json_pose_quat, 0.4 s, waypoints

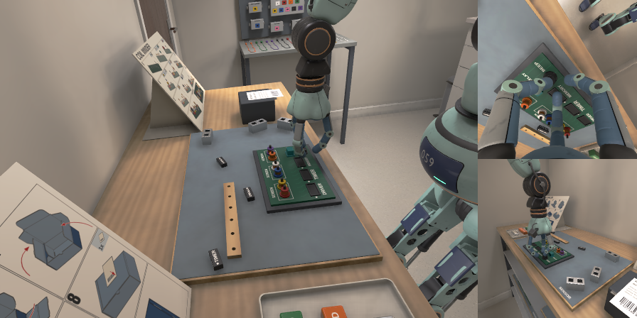R 393 -23 50, 2 -2 -100, -35 94 -2, 24, tips 0 -17 142, 19 10 147, -19 11 147. Base. Camera 567 591 417, -1 -85 -52, -99 7 -9
{"arm": {"position": [0.393, -0.023, 0.050], "rotation": [0.006, -0.178, 0.984, -0.010], "gripper": 0.024, "thumb": [0.000, -0.017, 0.142], "index": [0.019, 0.010, 0.147], "middle": [-0.019, 0.011, 0.147]}, "base": [0.000, 0.000, 0.000]}

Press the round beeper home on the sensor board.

{"arm": {"position": [0.390, -0.017, 0.063], "rotation": [0.001, -0.178, 0.984, 0.002], "gripper": 0.031, "thumb": [0.000, -0.027, 0.150], "index": [0.019, 0.011, 0.147], "middle": [-0.019, 0.010, 0.147]}}
